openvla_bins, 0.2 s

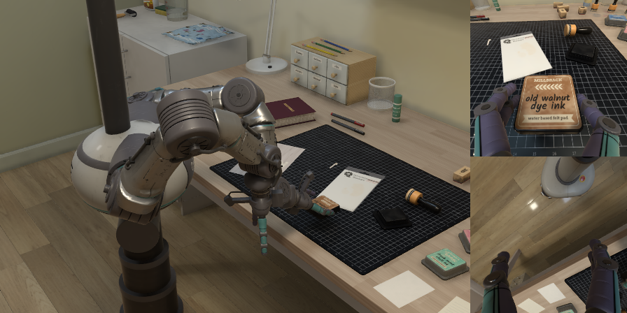R 52 155 1214, 4 88 47, -7 -47 88, 83, tips 0 -50 96, 8 49 97, -8 49 97. L 205 115 1469, 71 21 67, 53 47 -71, 61, tips 0 35 96, 8 -40 97, -8 -35 98. Camera 1627, -4 -88 -47

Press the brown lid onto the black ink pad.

128 142 135 128 128 128 255 128 128 128 128 128 128 128 128 128 128 128 128 128 128 128 144 128 128 128 128 128 128 128 128 128
